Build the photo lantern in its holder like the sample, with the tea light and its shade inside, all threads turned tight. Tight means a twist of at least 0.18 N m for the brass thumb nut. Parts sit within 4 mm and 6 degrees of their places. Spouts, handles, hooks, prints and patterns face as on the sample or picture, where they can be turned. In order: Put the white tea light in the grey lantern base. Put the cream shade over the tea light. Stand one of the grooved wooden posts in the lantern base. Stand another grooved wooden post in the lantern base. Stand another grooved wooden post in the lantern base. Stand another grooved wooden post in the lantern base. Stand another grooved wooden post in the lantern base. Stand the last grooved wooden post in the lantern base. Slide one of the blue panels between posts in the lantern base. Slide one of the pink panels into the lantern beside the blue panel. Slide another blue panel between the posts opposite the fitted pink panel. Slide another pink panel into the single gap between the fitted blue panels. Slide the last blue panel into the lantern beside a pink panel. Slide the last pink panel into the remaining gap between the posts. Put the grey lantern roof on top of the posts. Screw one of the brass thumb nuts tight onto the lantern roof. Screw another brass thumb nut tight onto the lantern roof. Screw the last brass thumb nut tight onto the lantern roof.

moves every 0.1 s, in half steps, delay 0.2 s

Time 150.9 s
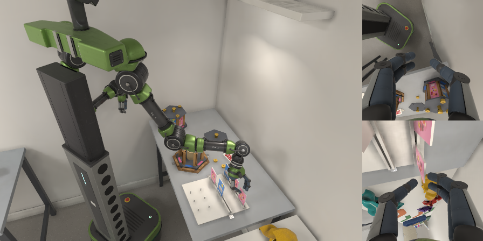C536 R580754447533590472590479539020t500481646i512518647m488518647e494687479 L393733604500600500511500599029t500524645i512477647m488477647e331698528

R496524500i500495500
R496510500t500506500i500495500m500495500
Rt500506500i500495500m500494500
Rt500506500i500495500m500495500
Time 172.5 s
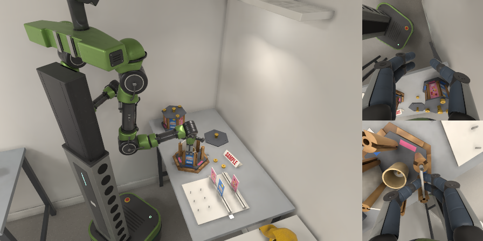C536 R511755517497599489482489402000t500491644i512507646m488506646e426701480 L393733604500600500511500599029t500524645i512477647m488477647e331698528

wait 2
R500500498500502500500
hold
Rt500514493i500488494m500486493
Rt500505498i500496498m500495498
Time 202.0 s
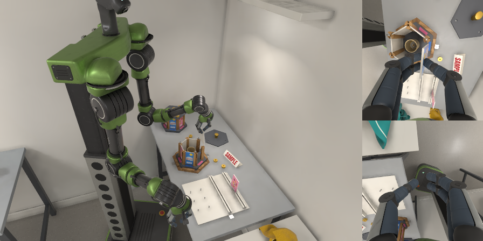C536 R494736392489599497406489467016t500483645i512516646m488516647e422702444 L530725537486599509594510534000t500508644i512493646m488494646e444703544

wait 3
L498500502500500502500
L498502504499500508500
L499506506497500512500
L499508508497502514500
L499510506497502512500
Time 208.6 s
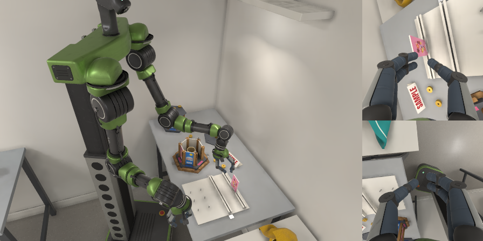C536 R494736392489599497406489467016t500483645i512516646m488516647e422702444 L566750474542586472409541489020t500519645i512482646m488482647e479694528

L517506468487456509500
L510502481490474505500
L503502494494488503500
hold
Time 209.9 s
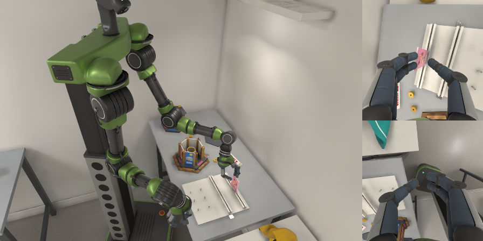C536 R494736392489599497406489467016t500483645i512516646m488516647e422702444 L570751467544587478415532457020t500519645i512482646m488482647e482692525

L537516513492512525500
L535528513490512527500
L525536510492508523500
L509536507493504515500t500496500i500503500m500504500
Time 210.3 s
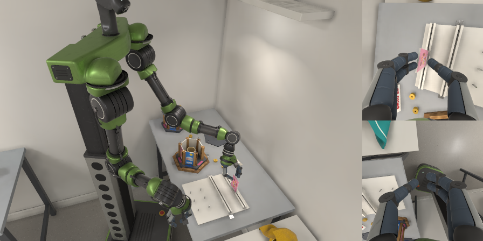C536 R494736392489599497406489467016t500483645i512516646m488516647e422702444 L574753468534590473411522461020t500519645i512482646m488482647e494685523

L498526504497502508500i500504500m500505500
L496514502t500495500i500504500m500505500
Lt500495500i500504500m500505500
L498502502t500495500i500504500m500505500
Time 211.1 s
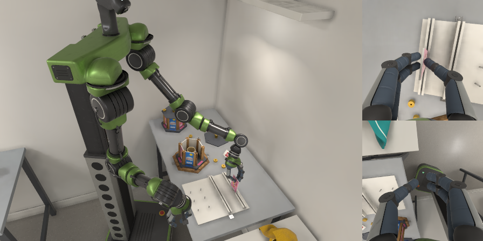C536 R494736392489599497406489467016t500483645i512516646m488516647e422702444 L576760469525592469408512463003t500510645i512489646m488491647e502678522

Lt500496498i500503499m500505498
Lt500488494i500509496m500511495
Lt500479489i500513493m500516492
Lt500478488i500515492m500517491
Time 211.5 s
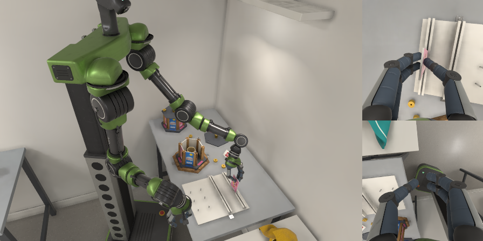C536 R494736392489599497406489467016t500483645i512516646m488516647e422702444 L576760469525592469408512463001t500509645i512491647m488492647e502679522

Lm500518491
L498498502t500480489
L498494502
L498486502500500498500
L494474505501496494500
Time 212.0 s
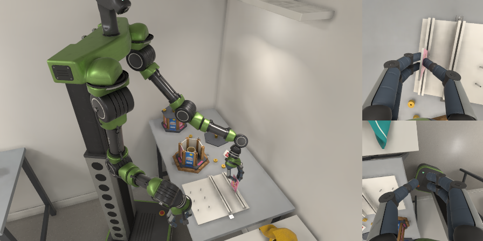C536 R494736392489599497406489467016t500483645i512516646m488516647e422702444 L576760469525592470408512463000t500507644i512492646m488493646e502679522

L489458509503492492500
L478448520503478492500
L463444535503460494500
L446446553502440498500
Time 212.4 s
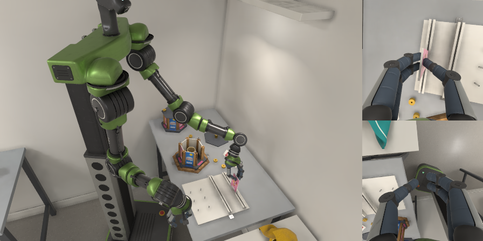C536 R494736391489599497406489467016t500483645i512516646m488516647e422702444 L575756470528592471409516461000t500507644i512492646m488493646e495685524

L433446564500426500500
L426448571496418502500
L424448573496414502500
L424450575496412502500
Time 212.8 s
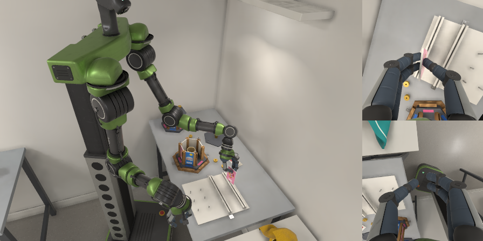C536 R494736392489599497406489467016t500483645i512516646m488516647e422702444 L567746479538591484429518432000t500507644i512492646m488493646e475696532

L426450575496412500500
L426450575496412500500
L428450575496414500500
L428450573496414500500
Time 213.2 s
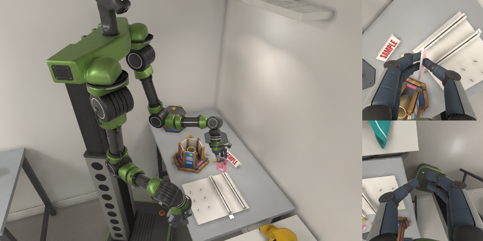C536 R494736392489599497406489467016t500483645i512516646m488516647e422702444 L555738492540592503471515405000t500507644i512492646m488493646e456702539

L428450575496414500500
L428450575496412498500
L428450575496412498500
L430456572496416498500
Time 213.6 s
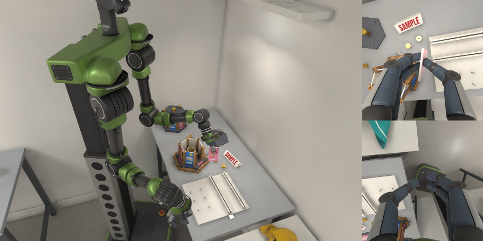C536 R494736392489599497406489467016t500483645i512516646m488516647e422702444 L542730505534592519521513403000t500507644i512492646m488493646e443703544

L434464568498420498500
L443482559498432498500
L458502544500448498500
L472516529500468500500
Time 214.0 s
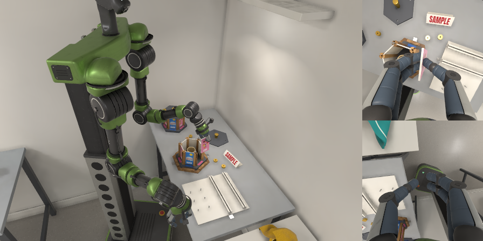C536 R494736392489599497406489467016t500483645i512516646m488516647e422702444 L531722517522592531565510424000t500507644i512492646m488493646e435702549

L485520513
L492516505
hold
hold
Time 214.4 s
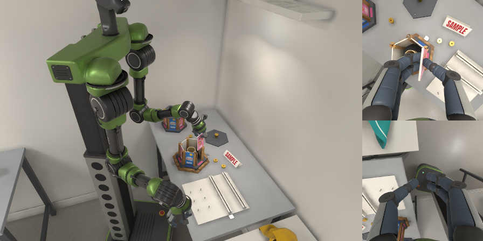C536 R494736392489599497406489467016t500483645i512516646m488516647e422702444 L526725522516592534578510438000t500507644i512492646m488493646e431702550

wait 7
L498500500
L500502500502500502500
L500506500505500506500
L502508500505500508500t500481490i500516492
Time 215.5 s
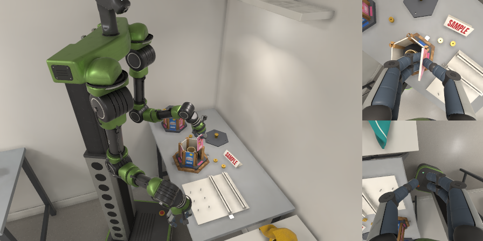C536 R494736392489599497406489467016t500483645i512516646m488516647e422702444 L526726522516592535578510438000t500507644i512492646m488493646e431702550

L500510500505500508500
L500510500505500506500
L498510500
L498510500
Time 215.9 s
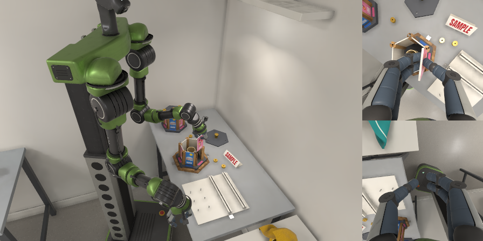C536 R494736392489599497406489467016t500483645i512516646m488516647e422702444 L527727522512592537577515438000t500507644i512492646m488493646e434702549

L498510502
L498510502
hold
hold
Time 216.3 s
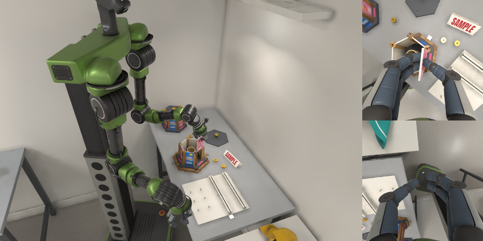C536 R494736392489599497406489467016t500483645i512516646m488516647e422702444 L527729522512592538577516438000t500507644i512492646m488493646e434702549

L498500500
hold
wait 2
L498514500
L496534502
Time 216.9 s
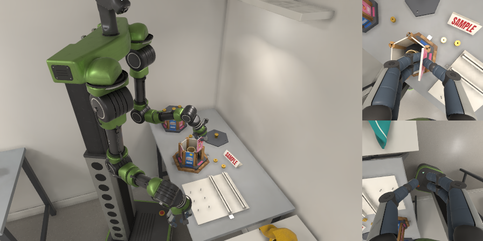C536 R494736392489599497406489467016t500483645i512516646m488516647e422702444 L527730522512592538577516438000t500507644i512492646m488493646e434702549

L496560502
L496578502
L496588500
L498590500500502500500
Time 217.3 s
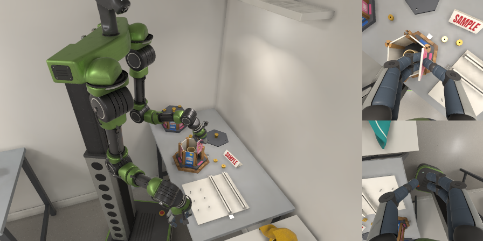C536 R494736392489599497406489467016t500483645i512516646m488516647e422702444 L527738522511592538577516438000t500507644i512492646m488493646e432702550

L496584500
L496570502
L496548502
L498526500
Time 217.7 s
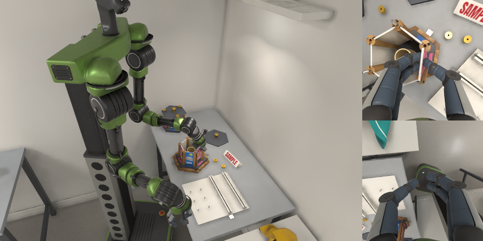C536 R494736392489599497406489467016t500483645i512516646m488516647e422702444 L527753522511592539576517438000t500507644i512492646m488493646e430702551

L498510500
hold
hold
Lt500479489i500518491m500520490
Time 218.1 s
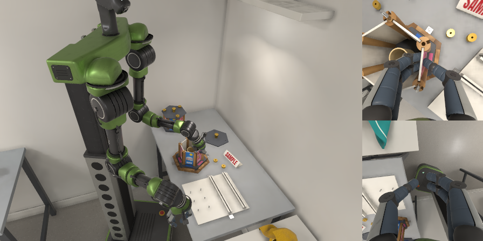C536 R494736392489599497406489467016t500483645i512516646m488516647e422702444 L527756522512592538576516438000t500507644i512492646m488493646e430702551

L500500500t500478487i500519490m500521489
Lt500477487i500520490
Lt500482491i500515493m500516492
L500500500t500494498i500505498m500506498
Lt500501500i500499500m500499500
L500500500t500502500i500498500m500498500
Lt500503500i500497500m500497500
Lt500504500i500496500m500496500
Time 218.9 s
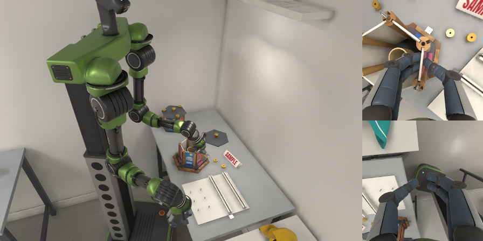C536 R494736392489599497406489467016t500483645i512516646m488516647e422702444 L527756522512592538576517438002t500509645i512490646m488491647e430702551

L498498500t500507500i500494500m500493500
L496490502i500496500m500495499
L494482503m500497500
L497466506
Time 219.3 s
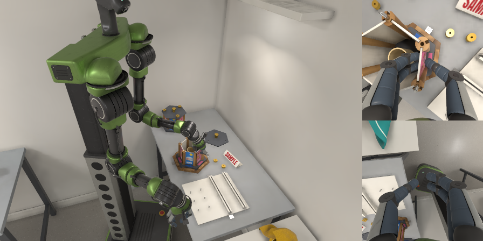C536 R494736392489599497406489467016t500483645i512516646m488516647e422702444 L527756522512592538576516438013t500515645i512485646m488485647e430702551

L503452514498498500500t500505500i500495500m500495500
L519444534496496502500t500512501i500488501m500488500
L533448559492492505500
L550462588486490505500t500508500i500492500
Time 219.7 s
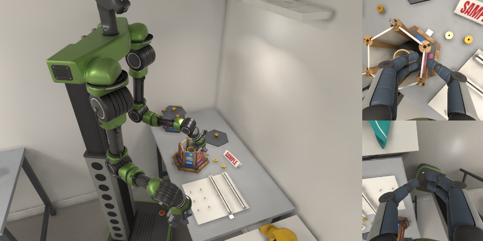C536 R494736392489599497406489467016t500483645i512516646m488516647e422702444 L528749524511592537577516438024t500521645i512480646m488480647e430702551

L562482609482486506500
L567506621482486504500
L567528625482486506500
L567544623482486504500
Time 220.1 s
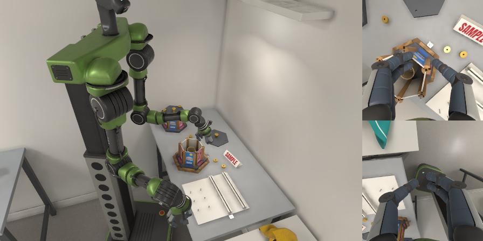C536 R494736392489599497406489467016t500483645i512516646m488516647e422702444 L537745540505595529581513442039t500529645i512473646m488472647e436703545

L567554621480486504500
L567560619480486504500
L565562619480486504500
L565562621482486502500
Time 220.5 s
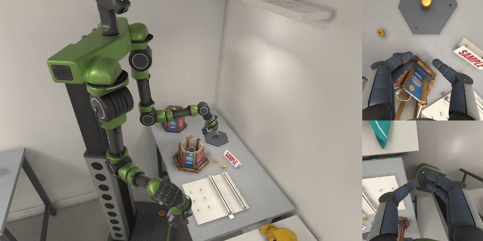C536 R494736392489599497406489467016t500483645i512516646m488516647e422702444 L549754561500598518585510448040t500529645i512472646m488472647e449703546

L565560619482486502500
L558554607484488501500
L548544592486490501500
L532530563490494501500
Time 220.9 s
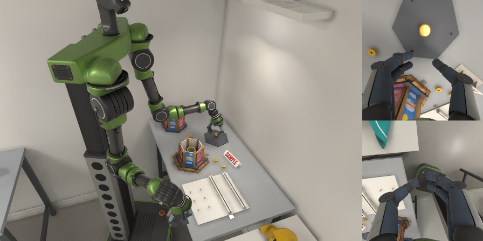C536 R494736392489599497406489467016t500483645i512516646m488516647e422702444 L561765580497600507589506454040t500529645i512472646m488472647e466699554

L519516536494496499500
L507506515
hold
hold
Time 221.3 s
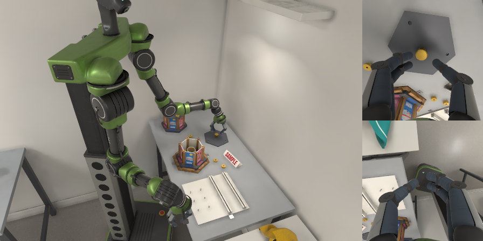C536 R494736392489599497406489467016t500483645i512516646m488516647e422702444 L565769589497600501590504457040t500529645i512472646m488472647e474696559

hold
hold
hold
hold
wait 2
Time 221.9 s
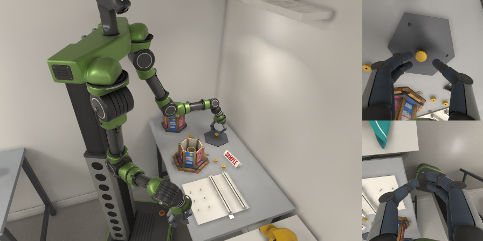C536 R494736392489599497406489467016t500483645i512516646m488516647e422702444 L565769589497600502590503457040t500529645i512472646m488472647e474696560

L498498498
L498498496
hold
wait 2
L496510498
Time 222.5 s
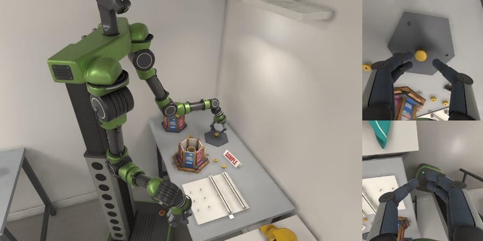C536 R494736392489599497406489467016t500483645i512516646m488516647e422702444 L565769589497600502590503457040t500529645i512472646m488472647e474696559

L496522498
L496538500
L496548500
L496548500
L496540500
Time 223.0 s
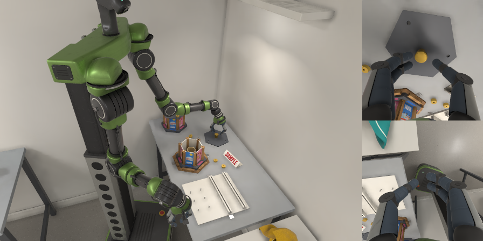C536 R494736392489599497406489467016t500483645i512516646m488516647e422702444 L565774589497600502590503457040t500529645i512472646m488472647e475696560

L498524500500500500500
hold
hold
Lt500496500i500504500m500504500
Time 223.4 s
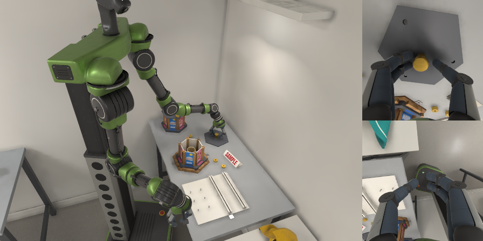C536 R494736392489599497406489467016t500483645i512516646m488516647e422702444 L565780589497600502590504457040t500529645i512472646m488472647e477695561

Lt500489500i500512500m500512500
Lt500489500m500512500
Lt500489500i500512500m500512500
Lt500498499i500502499m500502499
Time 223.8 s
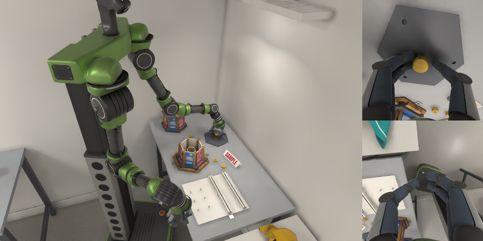C536 R494736392489599497406489467016t500483645i512516646m488516647e422702444 L565781589497600502590504457027t500523645i512479647m488478647e477695561

Lt500493497i500506498m500506498
Lt500485493i500512495m500511495
Lt500479490i500516493m500516493
Lt500481491
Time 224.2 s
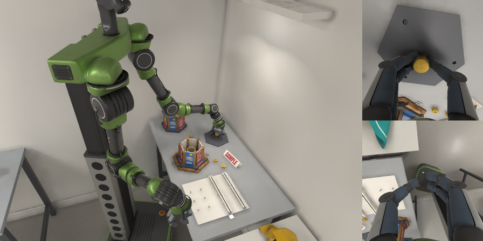C536 R494736392489599497406489467016t500483645i512516646m488516647e422702444 L565781589497600502590504457015t500516644i512484646m488485646e477695561

Li500516494m500516494
Lt500482492m500515494
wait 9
L498490498
L496478498
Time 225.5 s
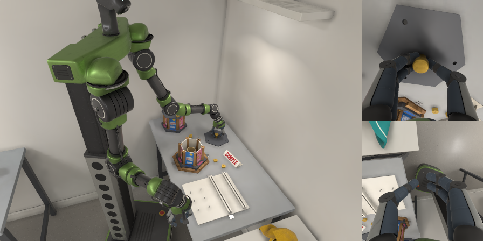C536 R494736392489599497406489467016t500483645i512516646m488516647e422702444 L565781589497600502590504457011t500514643i512485646m488486645e477695561

L491456491500504500500i500517493
L484432483500508500500
L471408466500516500500
L454394452500524500500
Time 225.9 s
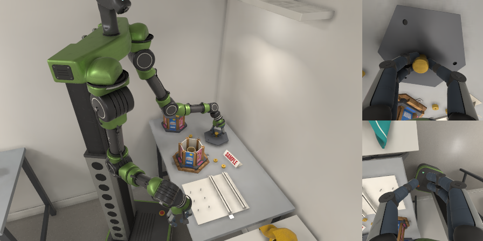C536 R494736392489599497406489467016t500483645i512516646m488516647e422702444 L564775588497600502589504455011t500514643i512485646m488486645e474696559

L442386439500530500500
L438384433500532500500
L436384429500534502500
L433388428500534502500
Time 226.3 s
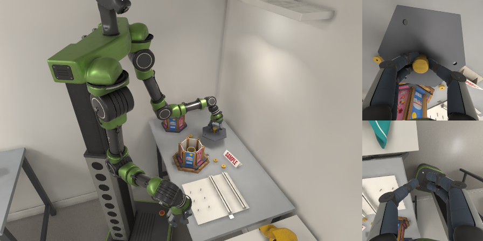C536 R494736392489599497406489467016t500483645i512516646m488516647e422702444 L556757579498600503581503442011t500514643i512485646m488486645e463700553

L427404422498534502500
L420426413498534502500
L411450403498536502500
L405470396500536502500
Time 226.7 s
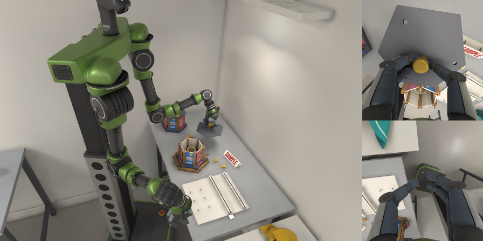C536 R494736392489599497406489467016t500483645i512516646m488516647e422702444 L544740566498600503568504427011t500514643i512485646m488486645e454702548

L402482390500536500500
L400488390500534500500
L404494394498532500500
L411502403498530502500
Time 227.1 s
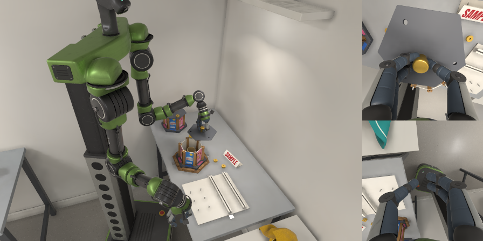C536 R494736392489599497406489467016t500483645i512516646m488516647e422702444 L528736548499600505551505414011t500514643i512485646m488486645e438703544

L429512424498524502500
L449518448498518502500
L471518472
L487514487
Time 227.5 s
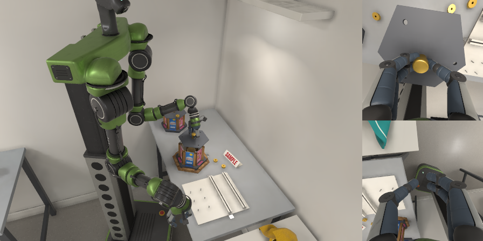C536 R494736392489599497406489467016t500483645i512516646m488516647e422702444 L515737534499600505538505408011t500514643i512485646m488486645e426701544

hold
hold
hold
hold
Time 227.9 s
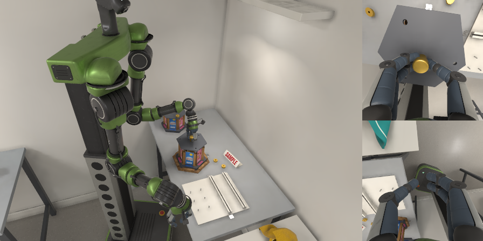C536 R494736392489599497406489467016t500483645i512516646m488516647e422702444 L514739532498600504536504407011t500514643i512485646m488486645e424701544

hold
Lt500483493i500518492
hold
hold
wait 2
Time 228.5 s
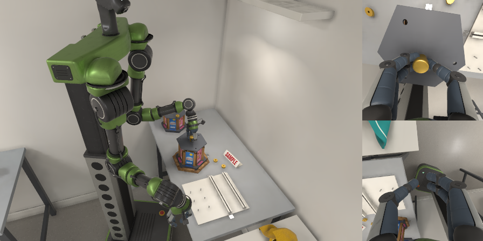C536 R494736392489599497406489467016t500483645i512516646m488516647e422702444 L514739532498600504536504407011t500514644i512486646m488487645e424701544

hold
L498498502
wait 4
L498502500
L498506500502500498500
L498510498
L498510498504500498500
L498512498
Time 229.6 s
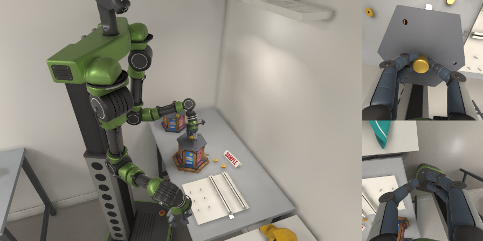C536 R494736392489599497406489467016t500483645i512516646m488516647e422702444 L514740532499600504536504407011t500514644i512486646m488487645e424701544

L498512500
L498512500
L496512500
L496512500
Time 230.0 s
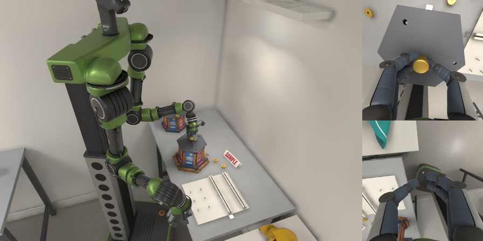C536 R494736392489599497406489467016t500483645i512516646m488516647e422702444 L514742532499600506536506407011t500514644i512486646m488487645e423701544

L498512500
L498512500
L498512500
L498510500
